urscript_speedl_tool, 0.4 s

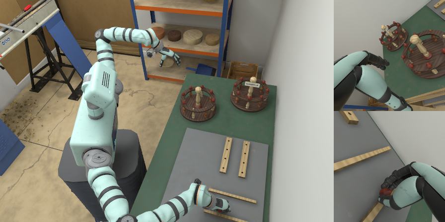R 141 1092 383, 0 100 0, 100 0 -10, 11, tips 13 27 104, 20 49 105, 5 52 105. L -52 867 1107, 0 100 0, -100 0 -3, 81, tips 13 10 103, 18 -89 104, 3 -90 105. Base. Camera 2014, -6 75 66, 100 8 0

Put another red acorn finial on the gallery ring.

speedl(in_tool([0.022, -0.006, -0.028, 0.00, 0.00, -0.01]), a=5) # right
rq_move(255) # right
set_thumb([0.000, 0.000, 0.000]) # right
set_index([0.000, 0.000, 0.000]) # right
set_middle([0.000, 0.000, 0.000]) # right
speedl(in_tool([0.001, 0.000, 0.000, 0.00, 0.00, 0.00]), a=5) # left
rq_move(0) # left
set_thumb([0.000, 0.000, 0.000]) # left
set_index([0.000, 0.000, 0.000]) # left
set_middle([0.000, 0.000, 0.000]) # left
set_base([0.000, 0.000, 0.000])
